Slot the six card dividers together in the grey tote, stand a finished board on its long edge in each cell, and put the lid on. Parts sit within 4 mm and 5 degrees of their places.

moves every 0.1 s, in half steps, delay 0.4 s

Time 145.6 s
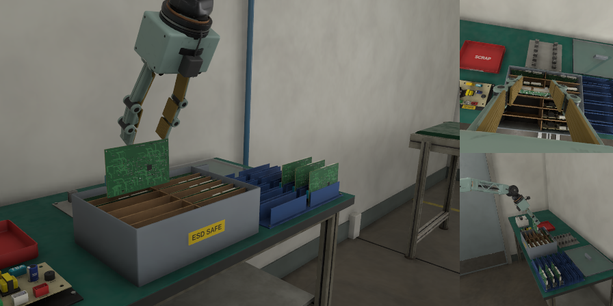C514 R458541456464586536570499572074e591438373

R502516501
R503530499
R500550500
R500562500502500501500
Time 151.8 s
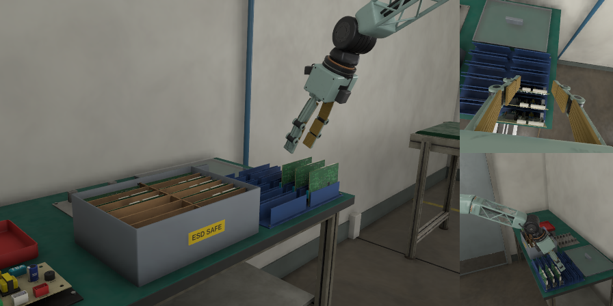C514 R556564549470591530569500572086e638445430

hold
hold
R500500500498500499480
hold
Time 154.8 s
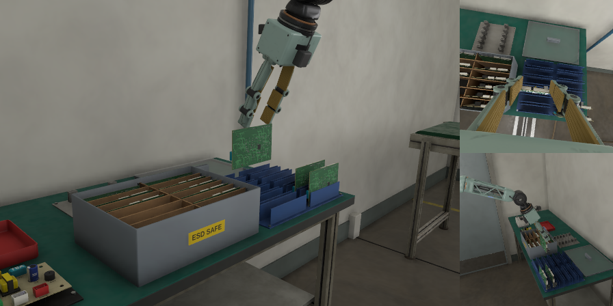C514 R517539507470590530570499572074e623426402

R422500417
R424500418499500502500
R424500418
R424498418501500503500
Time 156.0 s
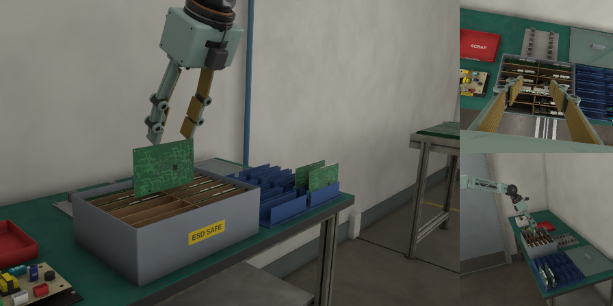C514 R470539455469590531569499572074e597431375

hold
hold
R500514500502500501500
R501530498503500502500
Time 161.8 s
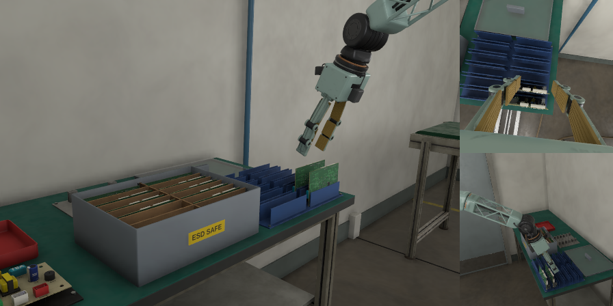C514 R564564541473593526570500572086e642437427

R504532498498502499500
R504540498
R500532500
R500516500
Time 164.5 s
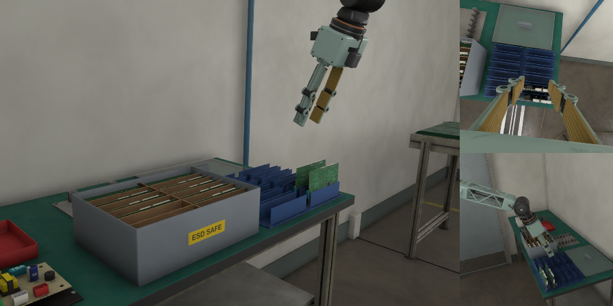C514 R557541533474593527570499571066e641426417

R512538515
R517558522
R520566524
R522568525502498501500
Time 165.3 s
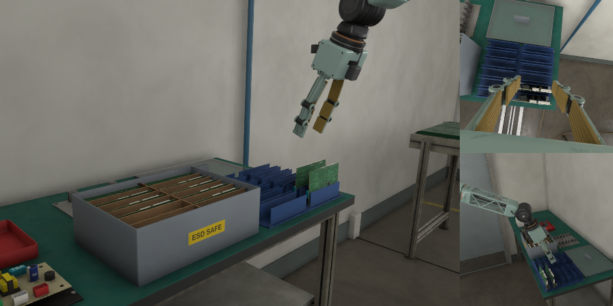C514 R560551537474593526570500571086e641431422

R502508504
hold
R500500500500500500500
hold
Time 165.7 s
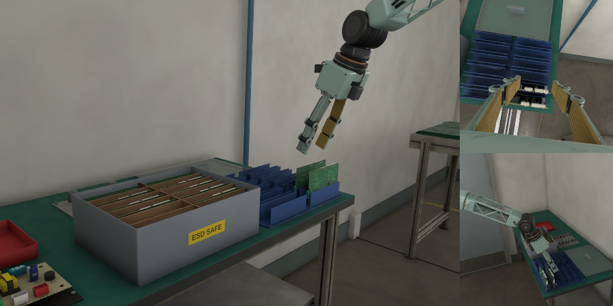C514 R564563541473593526570500572086e642437427

hold
R501516498
R502530497500502500500
R502538497
R502530497
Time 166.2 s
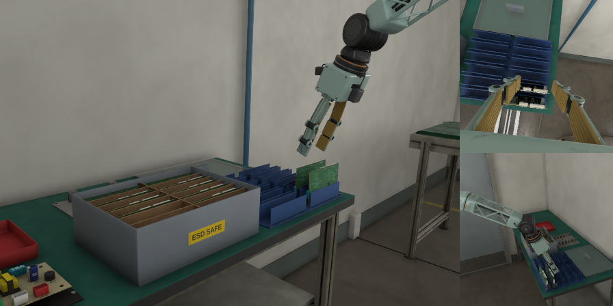C514 R564564542473593526570500572086e642438427

R502516501
hold
R500498500
R498498499500500500480
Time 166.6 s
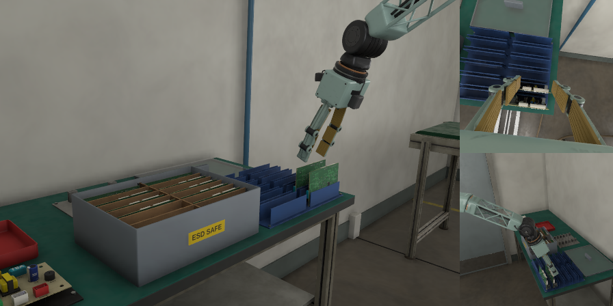C514 R564569541474593526570500571086e641439428

hold
R500500500
hold
hold
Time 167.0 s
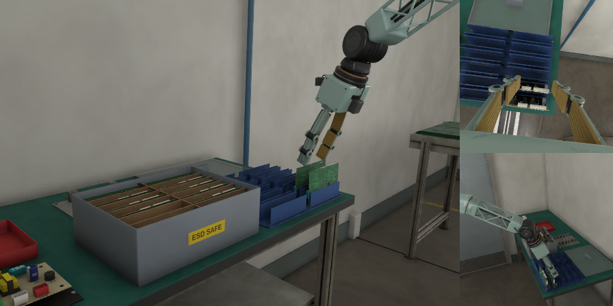C514 R565571541474593526570500571086e641440429

hold
hold
hold
R500476500
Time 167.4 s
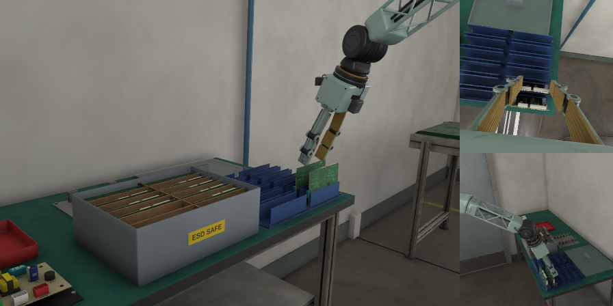C514 R565571541474593526570500571074e641440428

R500450500
R500414500
R498398496
R484394483
R470400468
R451424449
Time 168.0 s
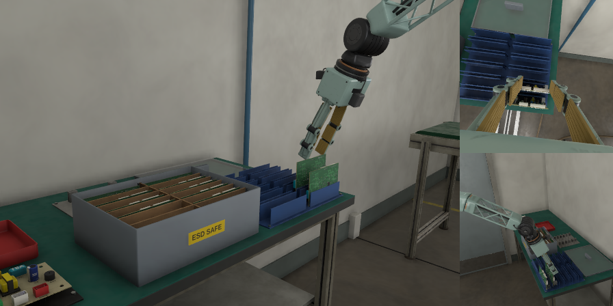C514 R565565541473593526570500571074e642438427

R438450433
R425478423
R423492420500498500500
R421500419499498502500
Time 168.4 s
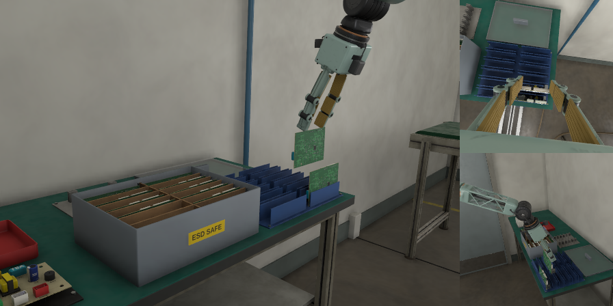C514 R560544537473593526570500571074e643429421

R421500419
R422498417499500502500
R422500417
R424498418
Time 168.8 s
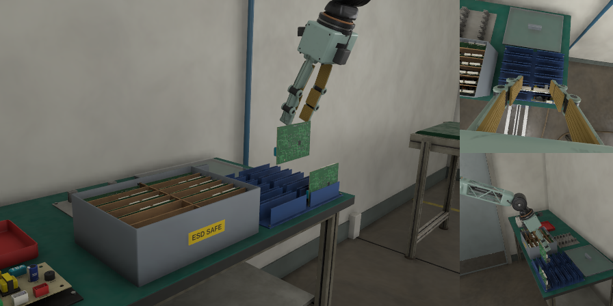C514 R545540521474593527570499571074e637423411

R423500420499498502500
R421500419
R422498417
R422498417
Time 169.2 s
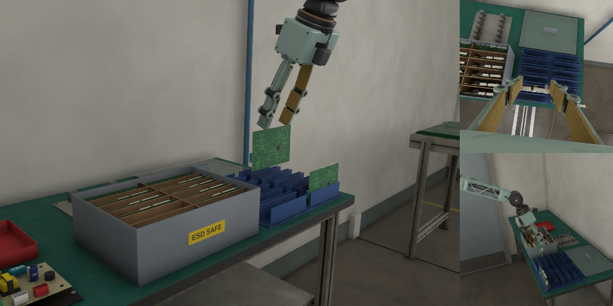C514 R529539504473592528570499571074e629420401

R423498420
R423500420
R422500417
R422500417501498503500
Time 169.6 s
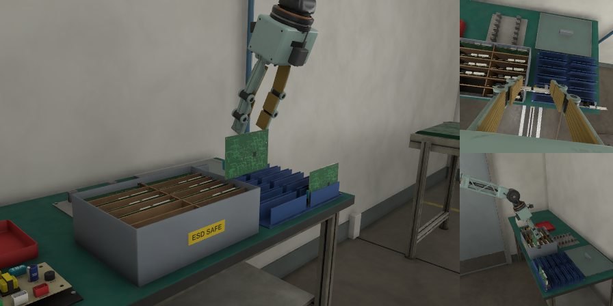C514 R513539487473592527570499572074e621419392

R421500419
R421500419
R421500419
R424500418
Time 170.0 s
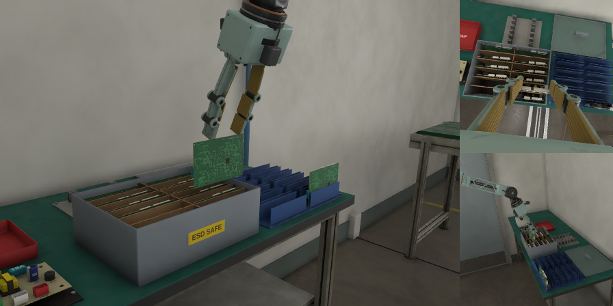C514 R497539470473592527570499572074e612421383

R429500424
R447512444
R467522466
R485516486
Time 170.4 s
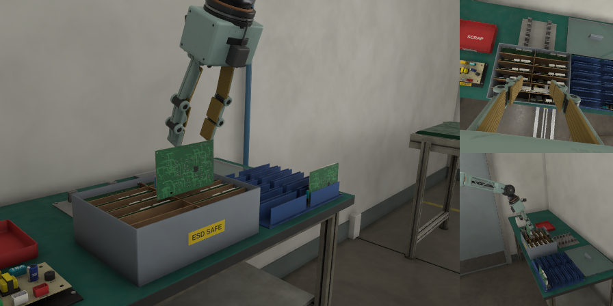C514 R481539453472592528570499572074e603424374

hold
hold
R502500501499500502500
hold
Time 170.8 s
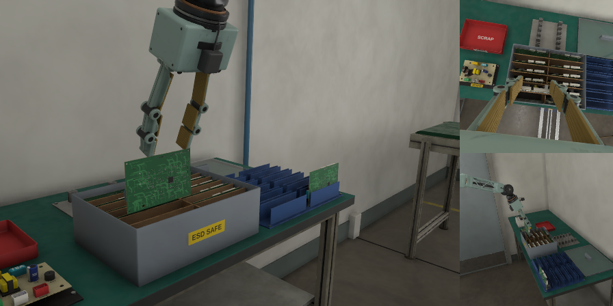C514 R471542442472592528570499572074e596428368

hold
R502512501
R502530501502500501500
R500552500
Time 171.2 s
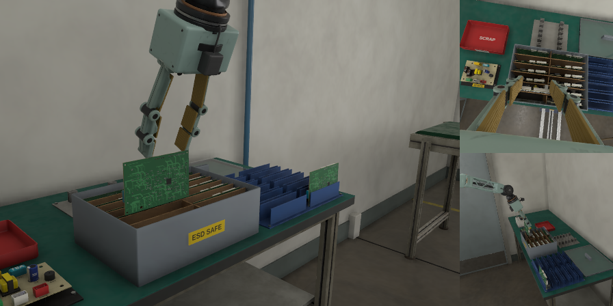C514 R471542442471592527569500572074e596428368

R501564498
R498572499502498501500
R498576499502496501500
R498568499503496502500
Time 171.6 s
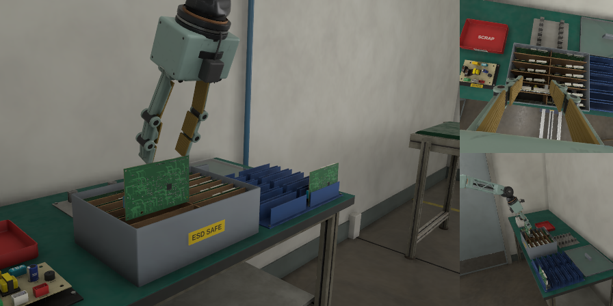C514 R471546442471591528569500572074e596429369

R498558499502496504500
R498544499502496504500
R500532500501496503500
R500518500
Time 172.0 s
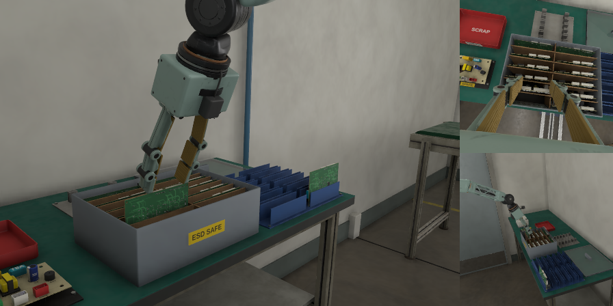C514 R471561442470591529568500573074e593433370

R502510501500498500500
R500506500
hold
hold
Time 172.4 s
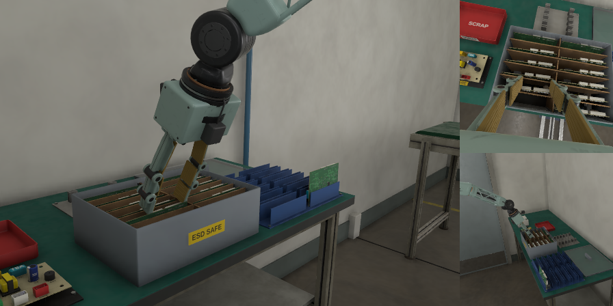C514 R471570442467590529566500575074e591436371

hold
R500500500502500501510
R500500500502500501504
R500500500500500500500
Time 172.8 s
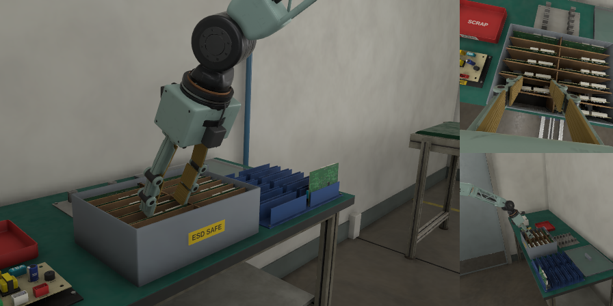C514 R471571442467590529566500575074e591437371

R500500500
R500498500
R500494500
R500482500
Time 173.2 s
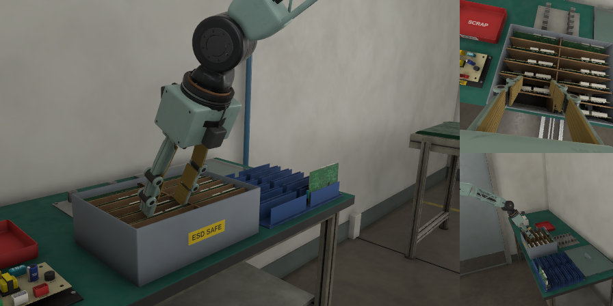C514 R471571442467589530566500575078e591437371

R502464501
R515450514
R539450536498500499500
R561466557
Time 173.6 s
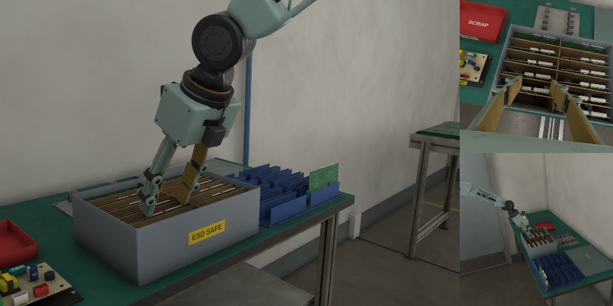C514 R471570442467590529566500575078e591437371

R576484568497502498500
R581496571498502496508
R582502574
R582500574499502497500
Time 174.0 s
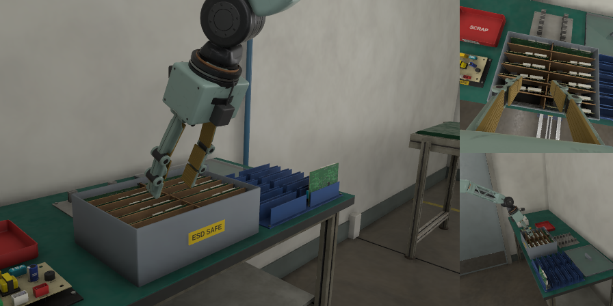C514 R476561446467590529566500575078e595432371

R582500574498502496500
R583502575
R583500575498502496500
R582500574
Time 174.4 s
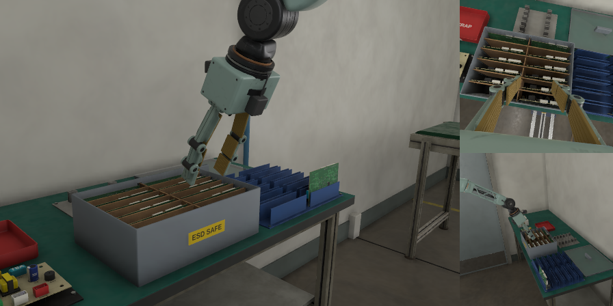C514 R492560461468590529566500575086e604426379

R582500574498502496500
R583500572
R584500573498502496500
R583500572
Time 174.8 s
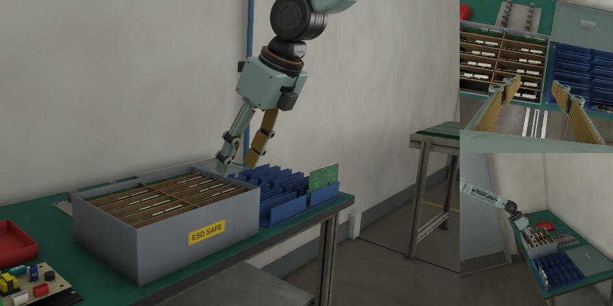C514 R509560477470591527567500574086e613424388

R582500574499502497500
R582500574499502497500
R582500574499502497500
R583502575499502497500
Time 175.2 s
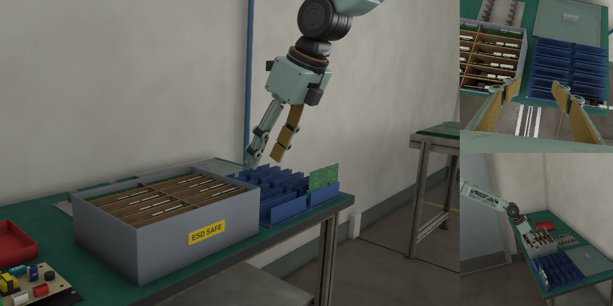C514 R526560492471592526568501574086e622423397

R582500574499502497500
R582500574499502497500
R583500572499502497500
R582502574499502497500
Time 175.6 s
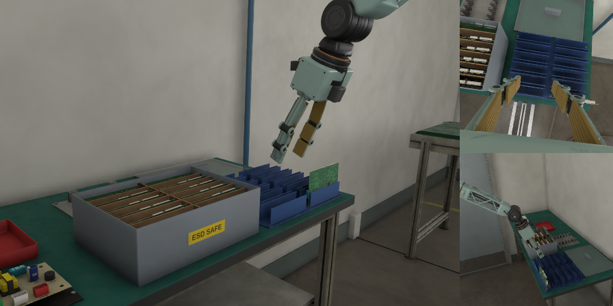C514 R543560507472593525568501573086e631423406

R581502571500502496500
R565512559500502496500
R539524536
R517528518
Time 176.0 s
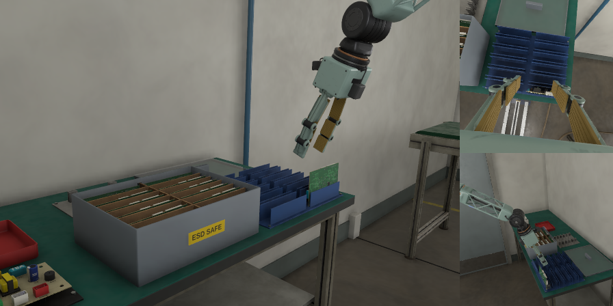C514 R560560523474593524569501572086e639425415

hold
hold
hold
hold
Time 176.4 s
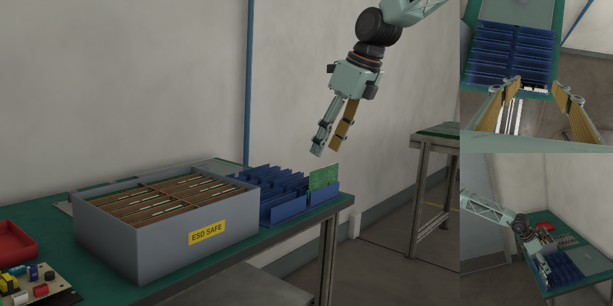C514 R572563533475594523569501572086e646429422

R501516498
R500532496500502500500
R500540496
R501530498
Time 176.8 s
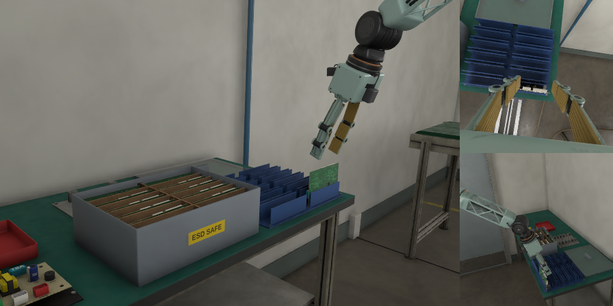C514 R572564533476594524569500572086e645430423

R500514500
hold
hold
R500498500500500500480
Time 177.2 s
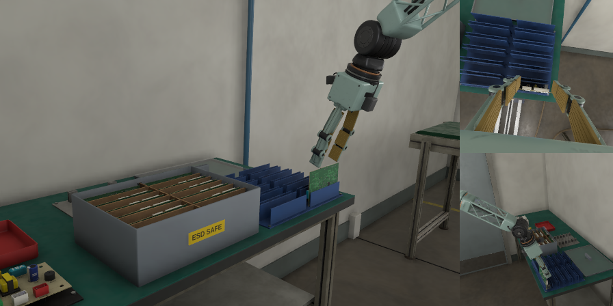C514 R572570533476594524570500571086e644432424

hold
hold
hold
hold
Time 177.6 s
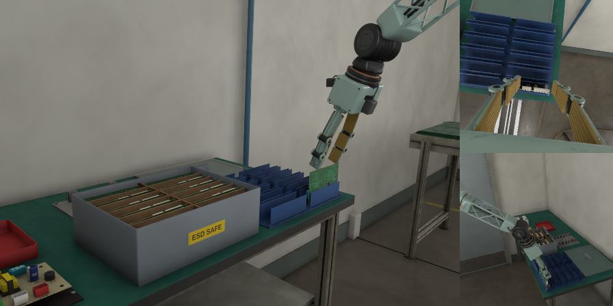C514 R572572533476594524570500571086e644433424

hold
hold
hold
R500478500
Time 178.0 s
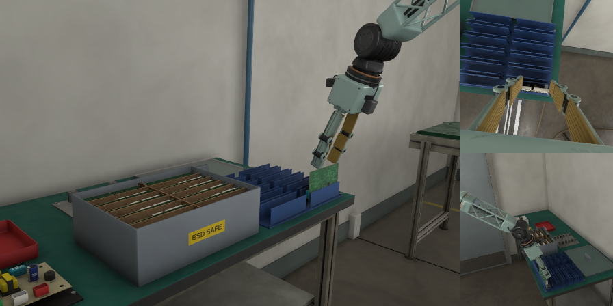C514 R572571533476594524570500571074e644432424

R500450500
R500414500
R498396496498500499500
R486394484
R471402471
R450424451
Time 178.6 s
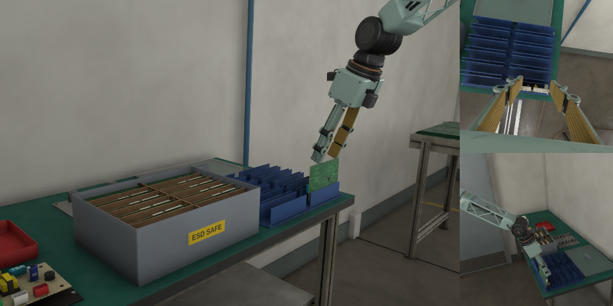C514 R572565533476594524570500571074e645431423

R435450434
R425476423502500501500
R423492420
R421498419
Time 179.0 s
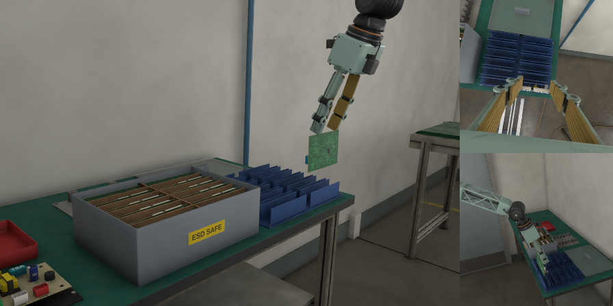C514 R568544528476594524570500571074e647422416

R421500419
R421498419
R421500419
R421502419499498502500
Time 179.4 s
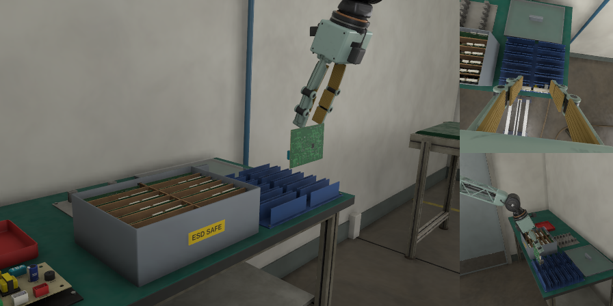C514 R553540513476594525570499571074e641416406

R421500419
R420500420
R420498420
R423498420
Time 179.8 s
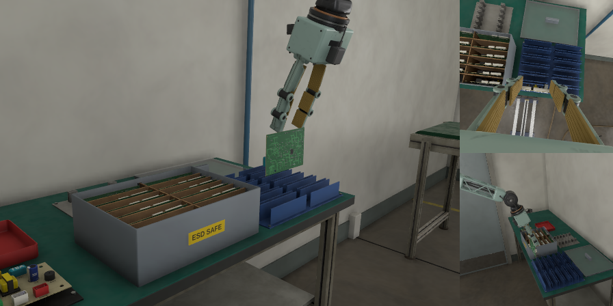C514 R536539496476594525570499571074e632414397

R423498420
R421500419501498503500
R421500419
R421500419
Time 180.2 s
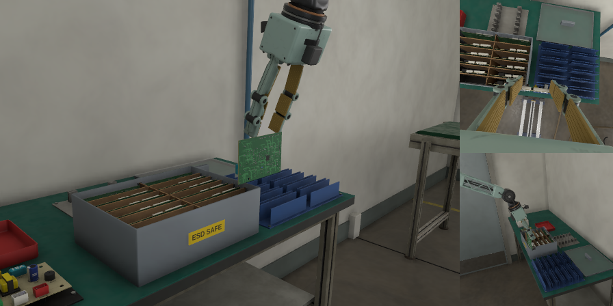C514 R520539479476594525570499571074e624414388

R421500419
R421500419
R421498419500500504500
R422498421
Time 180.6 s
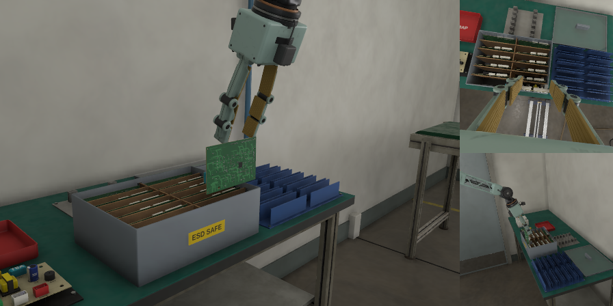C514 R504539462475593526570499572074e616415379

R427502427
R445512445499498502500
R469520467
R488516485
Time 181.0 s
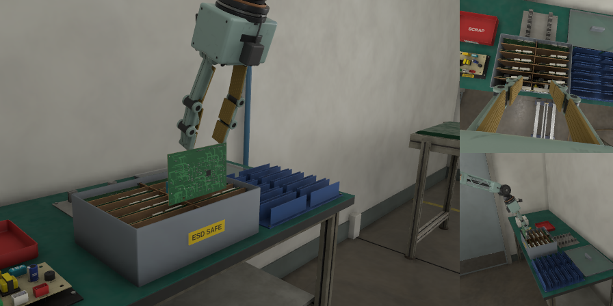C514 R488539445474593526570499571074e607418370

R498506496
hold
hold
hold
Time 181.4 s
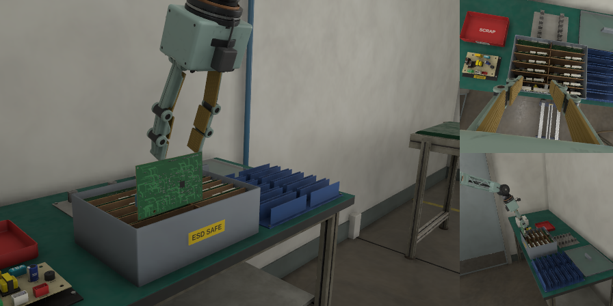C514 R478542435474593526570499572074e600422365

R500500500
R500508500
R501522498502500501500
R503542499503500502500
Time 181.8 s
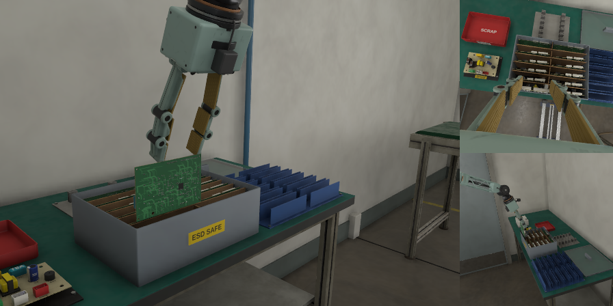C514 R478542435473593526569500572074e600422365

R503556499
R500568500
R500574500502498501500
R499572502502496504500
R500566500502494504500
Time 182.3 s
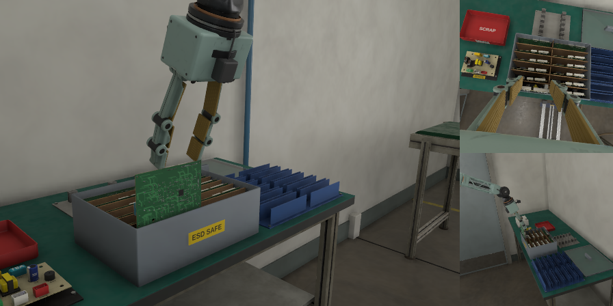C514 R478547435473592527569500572074e599423365

R500552500502496504500
R500536500502496504500
R500524500
R500516500
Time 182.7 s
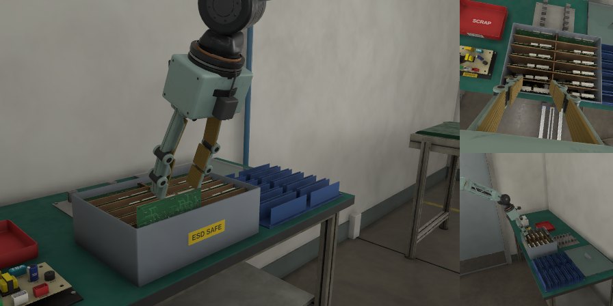C514 R478562435471592528568499573074e596428366

R500510500
hold
hold
R500502500500500500510
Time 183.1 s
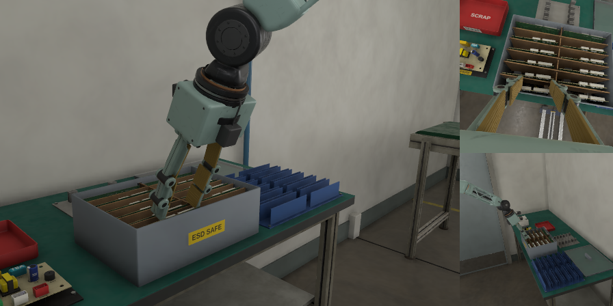C514 R478570435468591528566500575074e594430367

R502502501500500500504
hold
R500500500
R500496500
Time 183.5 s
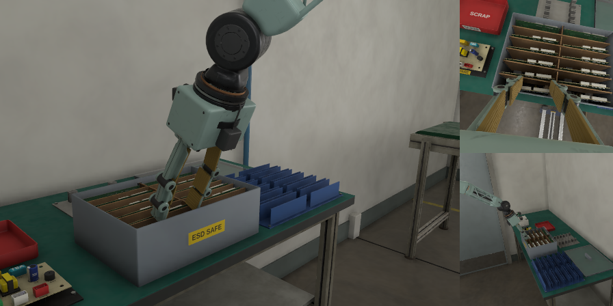C514 R478571435468591528566500575074e594431368

R500494500
R500480500
R501460498
R512446484498500496500
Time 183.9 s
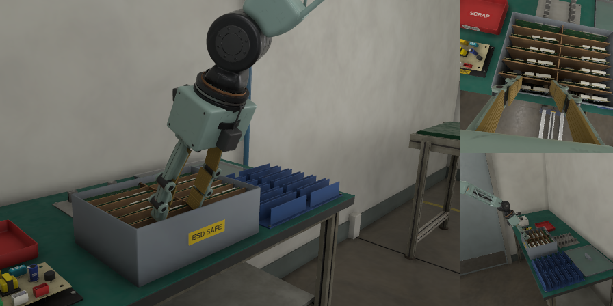C514 R478572435468591528566500575078e594431368

R530448467490502489500
R552464445483502482500
R572482429477502476500
R581492418475502473487
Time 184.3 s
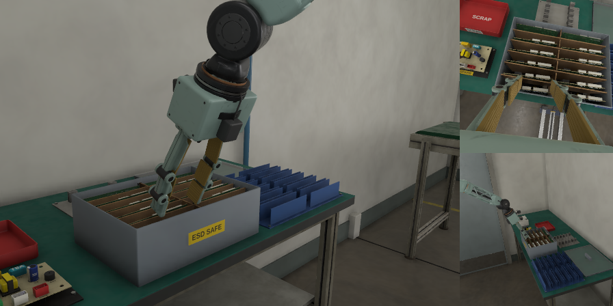C514 R478566435468591528566500575078e595428367

R583496415474502470500
R584496413472502469500
R587496412471502471500
R583496415471502471500
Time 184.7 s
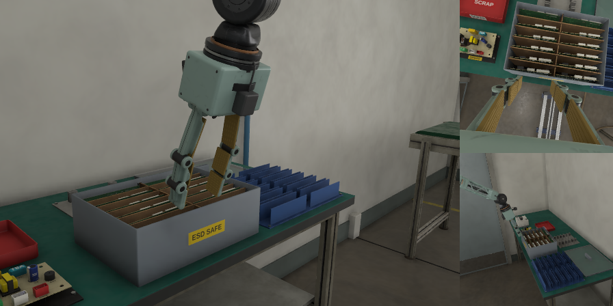C514 R490559423480596518567500574078e600421364

R579498417470502468500
R565506432475502473500
R542520458483500482500
R523524479490500489500
